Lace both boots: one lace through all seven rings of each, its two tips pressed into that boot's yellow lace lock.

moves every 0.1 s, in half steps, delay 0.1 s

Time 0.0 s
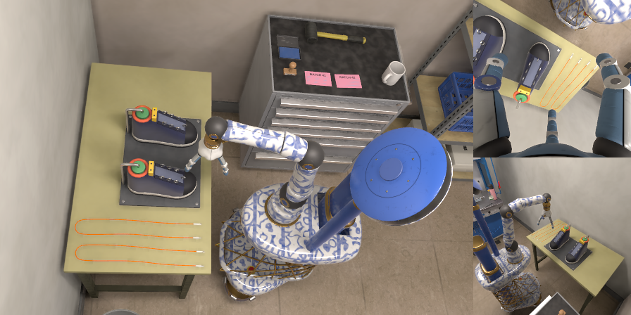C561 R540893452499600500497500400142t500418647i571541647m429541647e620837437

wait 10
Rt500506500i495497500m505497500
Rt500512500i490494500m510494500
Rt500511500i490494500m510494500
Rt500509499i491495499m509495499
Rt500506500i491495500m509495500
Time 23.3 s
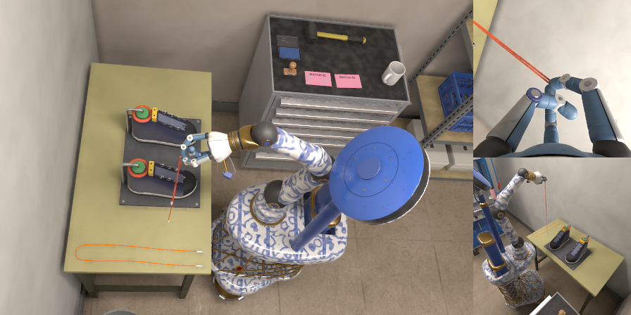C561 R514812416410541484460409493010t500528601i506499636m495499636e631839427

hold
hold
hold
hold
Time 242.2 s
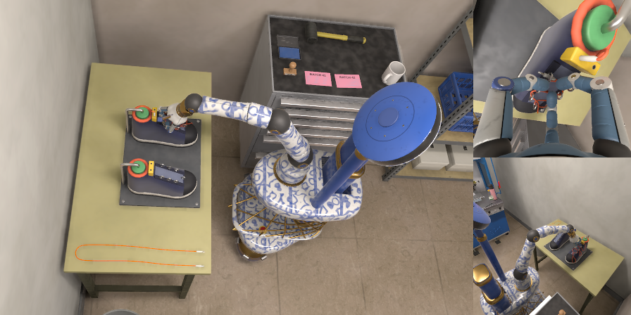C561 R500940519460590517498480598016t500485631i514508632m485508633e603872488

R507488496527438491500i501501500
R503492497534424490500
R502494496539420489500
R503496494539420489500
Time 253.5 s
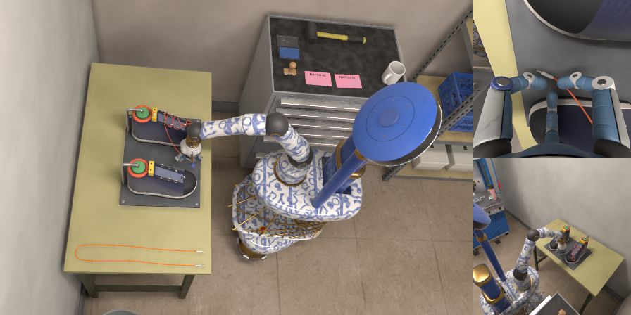C561 R525974495492600504409491541019t500483633i516509633m485509633e601873485

hold
Rt500505504
Rt500512504
Rt500518496
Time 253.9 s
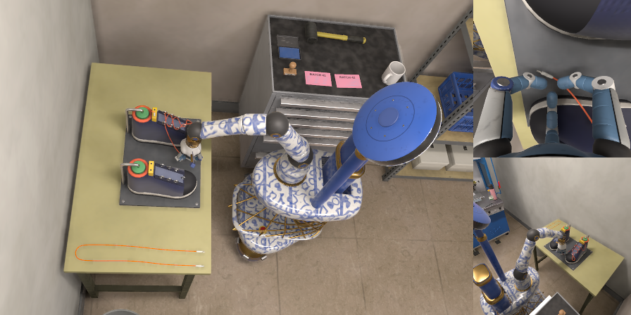C561 R525974495492600504409491541018t500484634i516509633m485509633e601873485

Rt500522487
Rt500521485
Rt500519483
Rt500517481
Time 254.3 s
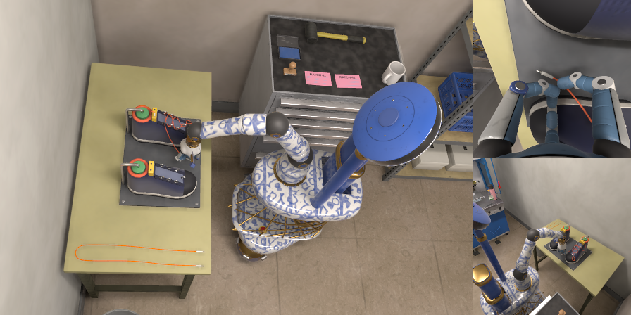C561 R525974495492600504409491541012t500508625i516509633m485509633e601873485

Rt500515481
hold
hold
R503506500
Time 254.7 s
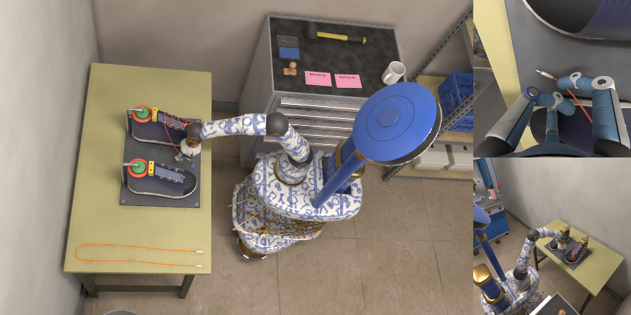C561 R525974495492600504409491541025t500527604i516509633m485509633e601873485

R503512500
R504520499500502500500
R504524499t500500501
R504524499
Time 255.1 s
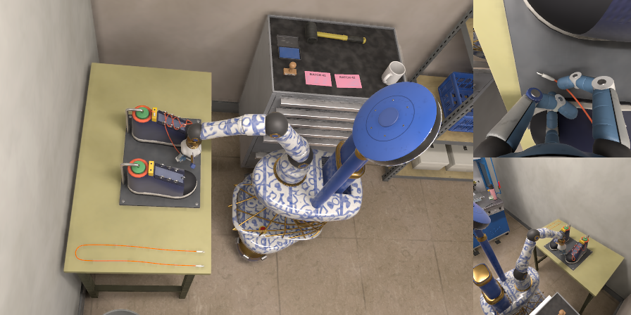C561 R526976495492600504409491541026t500529602i516509633m485509633e600873485

R503522500
R501516501
R501510501t500500498
hold
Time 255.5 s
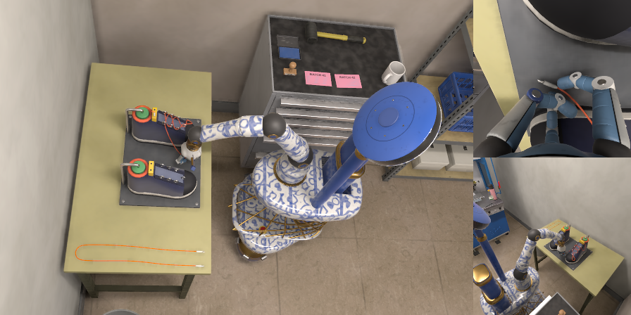C561 R526981494492600504409491541026t500528603i516509633m485509633e599874484

hold
hold
Ri492496502m508496502
Rt500500501i491495500m509495500
Ri491495499m510494498
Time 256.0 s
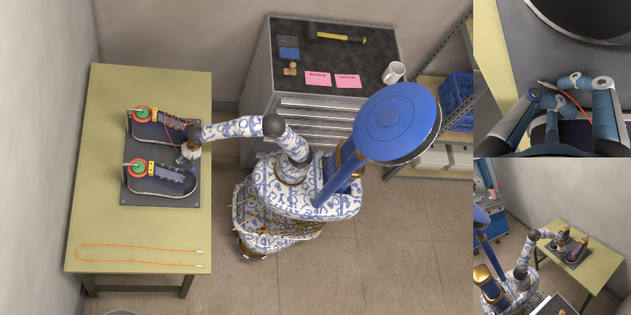C561 R526982495492600504409491541025t500529601i515508633m486508633e599875484

Ri490494497m510494496
Rt500500501i489495496m511494495
hold
Rt500500499m511497494
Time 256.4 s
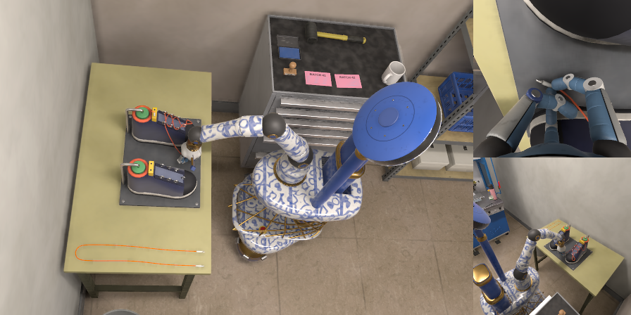C561 R526981495492600504409491541014t500528602i508502634m492502634e599874484

Rt500499498
hold
hold
R501492499
R500478500499498501500
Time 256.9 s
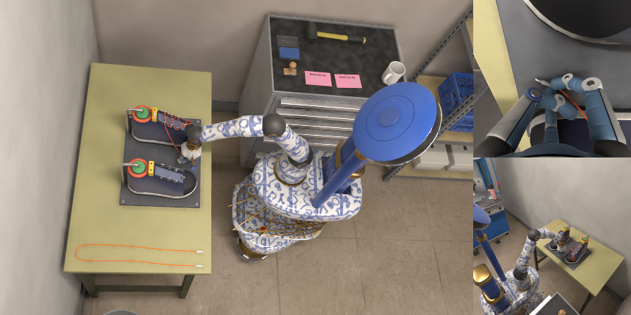C561 R526981495492600504409491541013t500528600i508501635m492501635e599874484

R496452501493492510500
R493430501485484516500
R489414502480474526500
R484408504479468533500
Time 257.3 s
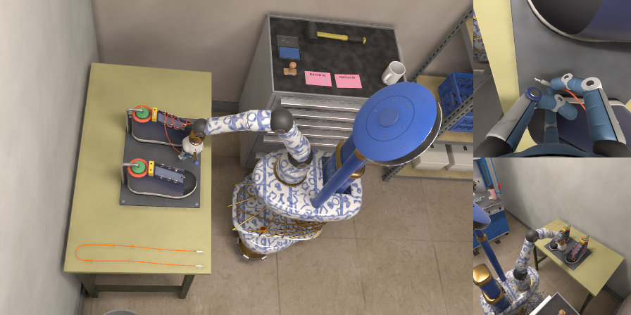C561 R525969494483598495407485534013t500527600i508501635m492501635e605870488

R483404505479468539500
R481404506478468542500
R477408513480468543500
R469414523484470545500
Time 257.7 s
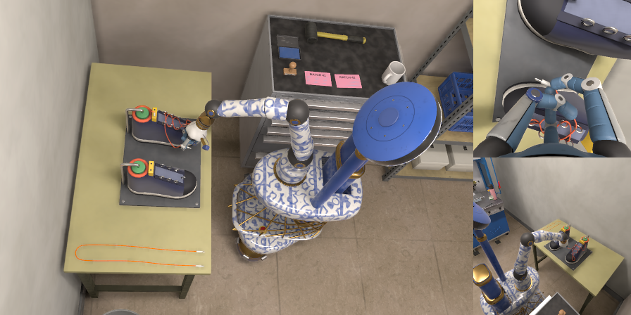C561 R520948495459587474409461515013t500528600i508501635m492501635e619864495

R462420532485472546500
R456422538485474549500
R454424539488476552500
R454428542489478553500
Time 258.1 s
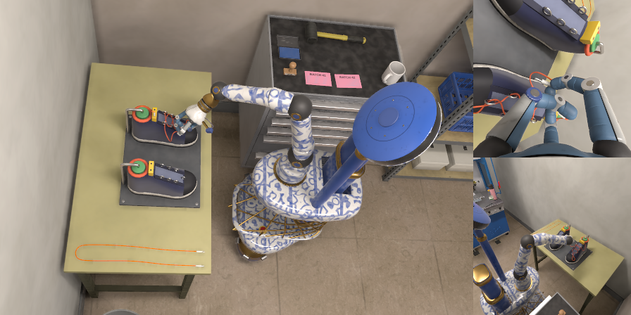C561 R511929502439565455426432503013t500528600i508501635m492501635e622864500

R453446546491480552500
R450464554492482553500
R446486560492486556500
R446502566492488556500e432552565
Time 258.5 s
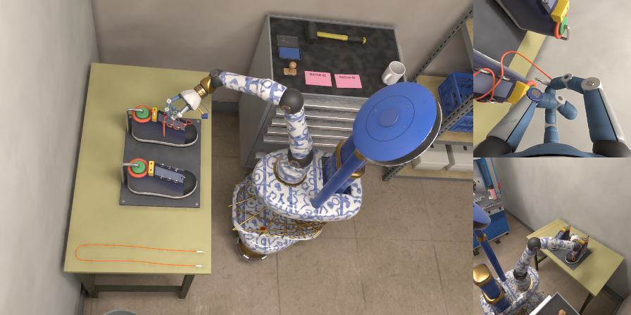C561 R501917512426535443458409498013t500527600i508501635m492501635e615867509

R448512564493492555500
R449518557494496552500
R460526542495498539500
R473534524496500525500
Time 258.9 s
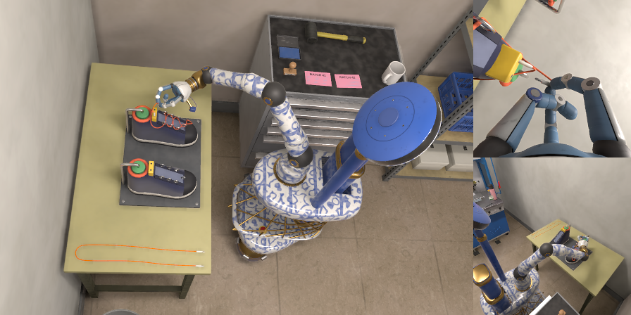C561 R490918525422503437496400500013t500528600i508501635m492501635e602880523

R486530508
R493522498498500504500
R497512497
hold
